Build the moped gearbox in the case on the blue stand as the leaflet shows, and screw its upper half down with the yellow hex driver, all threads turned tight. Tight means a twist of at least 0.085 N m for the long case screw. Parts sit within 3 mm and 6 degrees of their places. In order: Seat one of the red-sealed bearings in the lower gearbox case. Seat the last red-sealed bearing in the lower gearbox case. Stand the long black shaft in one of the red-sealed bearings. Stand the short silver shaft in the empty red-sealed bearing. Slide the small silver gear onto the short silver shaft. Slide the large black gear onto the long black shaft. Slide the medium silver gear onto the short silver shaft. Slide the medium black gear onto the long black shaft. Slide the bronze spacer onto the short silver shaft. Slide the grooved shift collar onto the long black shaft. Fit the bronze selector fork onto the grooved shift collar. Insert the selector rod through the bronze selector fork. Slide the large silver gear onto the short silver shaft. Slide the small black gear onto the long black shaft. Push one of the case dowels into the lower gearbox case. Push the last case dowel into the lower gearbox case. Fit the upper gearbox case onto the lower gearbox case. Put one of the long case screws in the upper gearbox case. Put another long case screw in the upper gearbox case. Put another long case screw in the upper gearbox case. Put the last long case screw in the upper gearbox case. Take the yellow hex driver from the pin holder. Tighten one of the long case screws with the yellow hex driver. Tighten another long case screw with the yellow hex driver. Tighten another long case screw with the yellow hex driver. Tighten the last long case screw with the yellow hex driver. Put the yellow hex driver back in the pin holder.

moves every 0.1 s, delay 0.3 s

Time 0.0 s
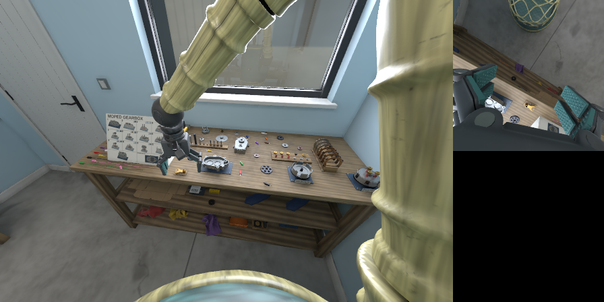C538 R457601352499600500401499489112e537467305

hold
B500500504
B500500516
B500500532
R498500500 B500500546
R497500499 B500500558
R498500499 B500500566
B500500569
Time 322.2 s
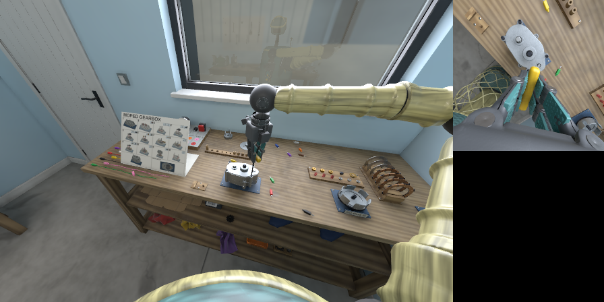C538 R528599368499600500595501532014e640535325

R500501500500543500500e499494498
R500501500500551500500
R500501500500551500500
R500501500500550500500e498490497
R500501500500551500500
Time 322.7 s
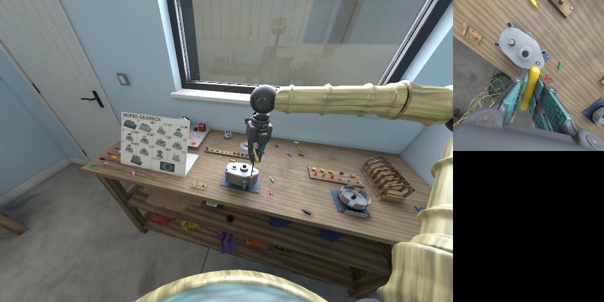C538 R528599368499600500600501492014e640532324

R500501500500552500500e496489497
R500501500500552500500
R500501500500552500500e496488496
R500501501500552500500
R500501501500553500500e495487496
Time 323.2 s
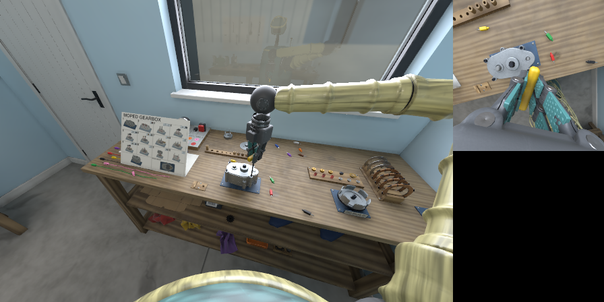C538 R528599368499600500550501413014e638526321

R499501501500553499500
R499501500500553499500e494485496
R500501500501552500500
R500501500501553500500e495485494
R500501501500553500500
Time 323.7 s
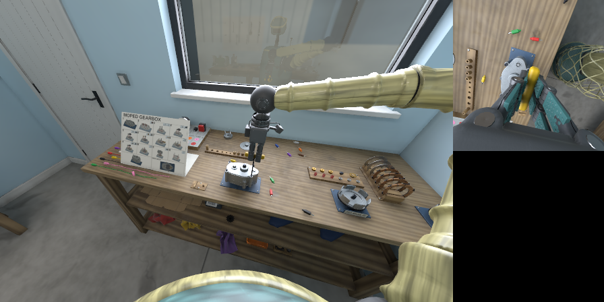C538 R528599368499600500446499416014e636519319

R500501501500554499500e491483495
R500501501500554499500
R500501500501553499500e490481494
R500501500501552499500
R500501501500554499500e487478492
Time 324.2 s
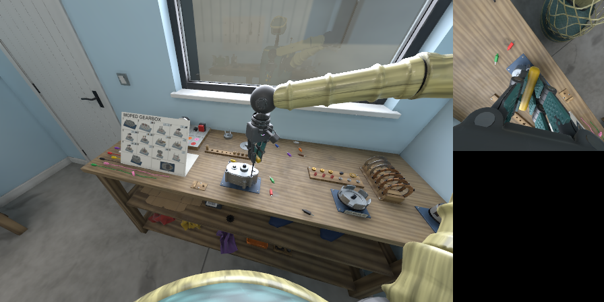C538 R528599368499600499400499501014e632510316

R500501501500555499500e486478492
R500501500501555499500
R501501500501556499500e481472489
R500501500500556499500e479473489
R499500500500481500500
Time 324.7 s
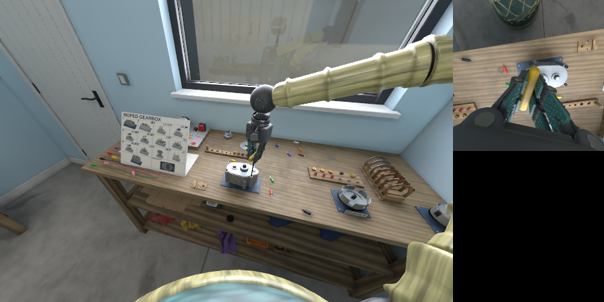C538 R527599368498600500448499585014e625498311

hold
hold
hold
hold
hold
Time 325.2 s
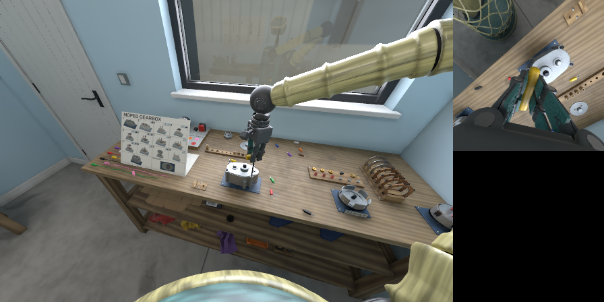C538 R527599368498600500452499588014e624497310

R499500500500506500500e498498500
R498500500500513500500
R498500499501516499500
R498500499501515499500e494493497
R499500500500509500500
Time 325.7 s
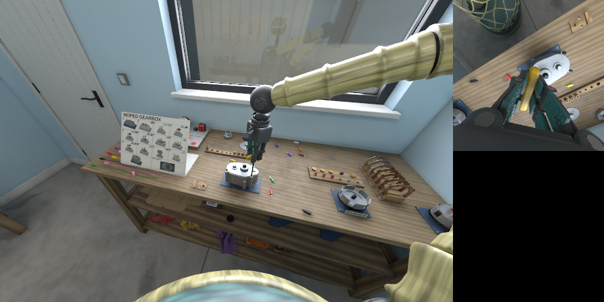C538 R527599368498600500458499591014e623495310

hold
hold
hold
hold
hold
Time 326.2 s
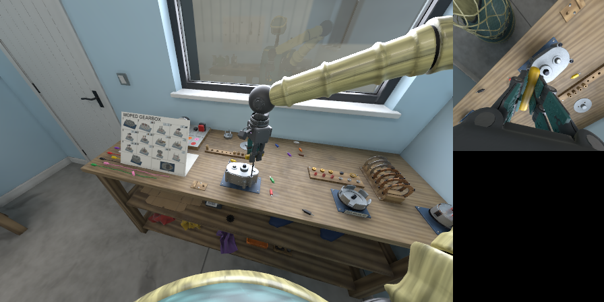C538 R527599368499600500473500596014e621494310

R499496500500497501500
R498491500500489501500
R497487500501472500500e510510502
R497489500501456500500e514518507
R497494501500448500500e513521511
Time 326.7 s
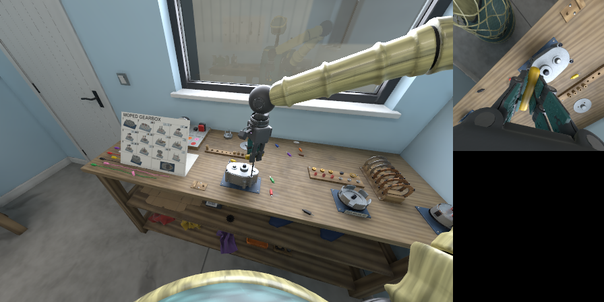C538 R527598368499600500469500595014e622494309

R495497502500447500500e509521513
R492498502500446500500e505520514
R490498502500446499500e502518514
R489498503500446499500e499517515
R488498504500447500500e498516515
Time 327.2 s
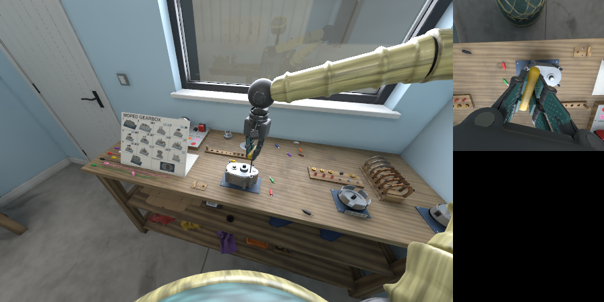C538 R525594368499600501408498539014e628505315

R486499504500446500500e497515516
R486499504501447500500e495514516
R484499504501447500500e493513516
R484500504500447500500e492513516
R484501504500446500500e491514517
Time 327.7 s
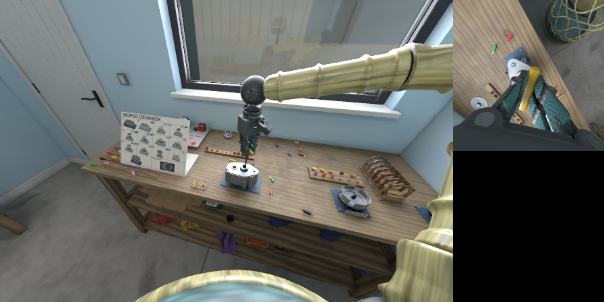C538 R518593370499600500419499441014e626513324

R484500505500447500500e490514517
R484500505501447500500e490514516
R484501504501447500500e490514515
R485502503500446500500e490514515
R486502504500447500500e491514514
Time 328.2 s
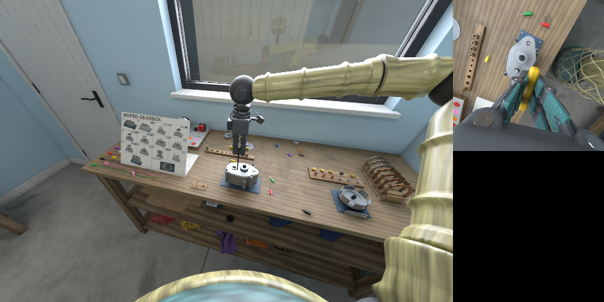C538 R509593373499600500516500401014e622520333

R487502504501447500500e492514513
R489502503501446500500e492515512
R490502502500446500500e493514511
R492503502500446500500e494515510
R493503502501447500500e496515509
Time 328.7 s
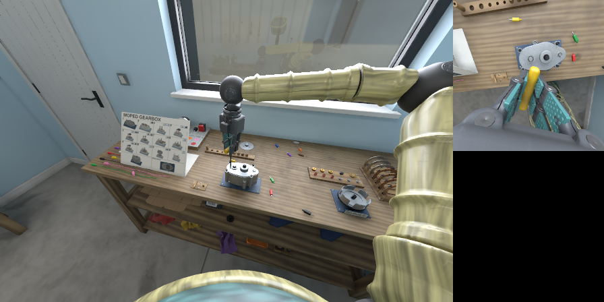C538 R502594375499600501588501453014e617528340

R495502501501448500500e498514507
R497502500500449499500e499513506
R499503500500460499500
R500503500500475500500
R500502499500488500500
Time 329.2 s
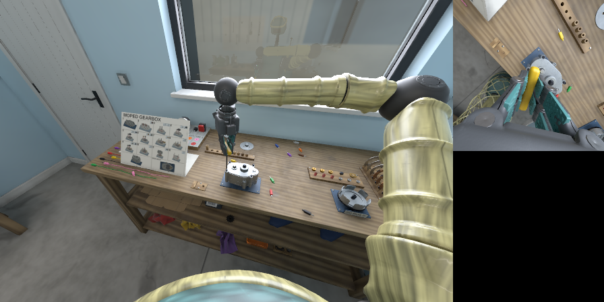C538 R499596376499600501582500557014e615536345

R500502499500496500500
R499503500
R499505500
R500504500
hold
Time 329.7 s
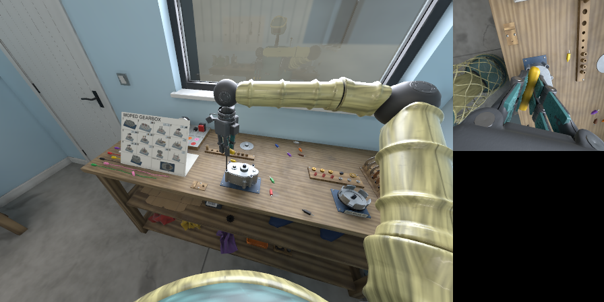C538 R499597376499600501566500575014e615537345

hold
R500500500500522500500e500500500
R500500500500544501500
R500500501500552501500e499488496
R500500500500552500500
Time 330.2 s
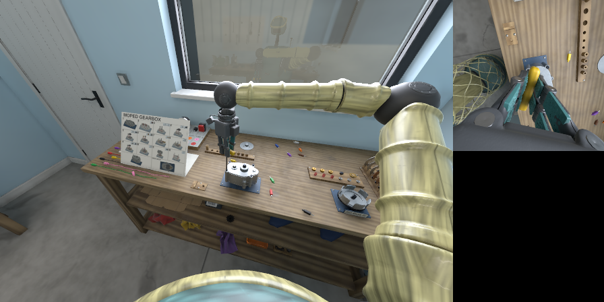C538 R499598376499600501569500572014e615538345

R500500500500552500500e497487496
R500500500500551500500
R500500500500552500500e497486495
R500500500500552500500
R500500500500552500500e496485495
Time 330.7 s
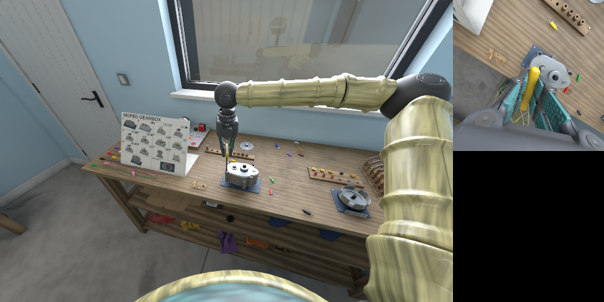C538 R499598377499600501599501483014e615530343

R500500500500552500500
R500500500500552500500e495485495
R499500500500552499500
R499500500500552499500e493484495
R500500499501552500500
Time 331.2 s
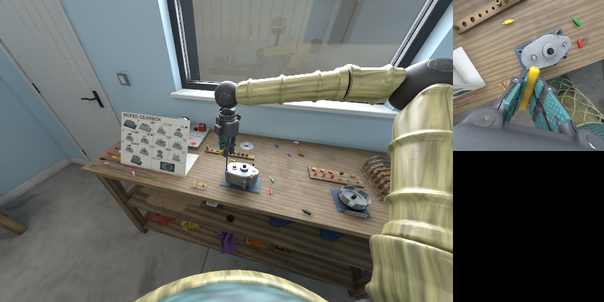C538 R499598377499600500540501408014e613522340

R500500499501552500500e495483492
R500500500500552500500
R499500500500553500500e492481492
R499500500500553500500
R500500500500553500500e490479491
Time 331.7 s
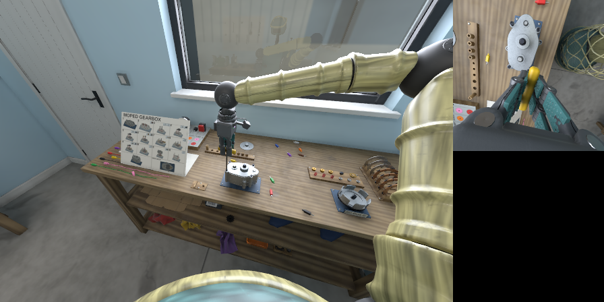C538 R499598376499600501446500416014e609512336

R500500500500554500500
R500500500500554500500e487477489
R499500500500555499500e486477488
R499500500500555499500
R500500500500555500500e481473486
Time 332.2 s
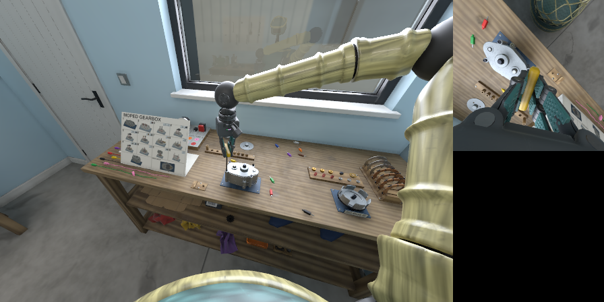C538 R499598376498600500400498501014e604501330

R500500500501556500500e480474485
R500500500501557499500
R499500500500557499500e471471482
R498499500500551499500
R498496500500531499500
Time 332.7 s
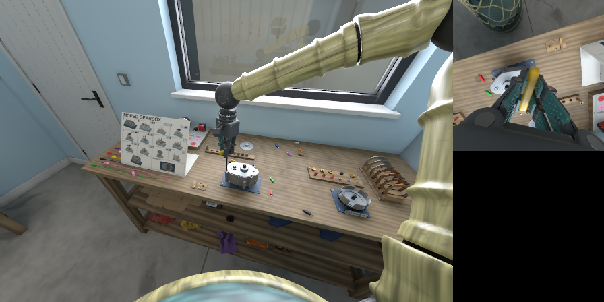C538 R499598377498600500461499592014e593487322

R497493499501505500500
R498495499501475500500e516512508
R500499499500453500500e528526519
R501501500499444500500e529531521
R500500500499444500500e525530519
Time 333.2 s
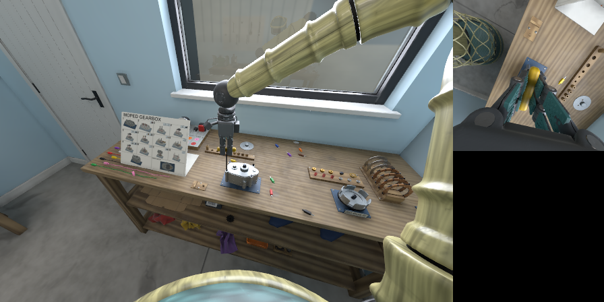C538 R498596376499600502501498600014e588481319

R499499499500444499500e522529517
R499500500501443499500
R500501500500444500500e517526514
R501500500500445500500e517527514
R501500500500446499500
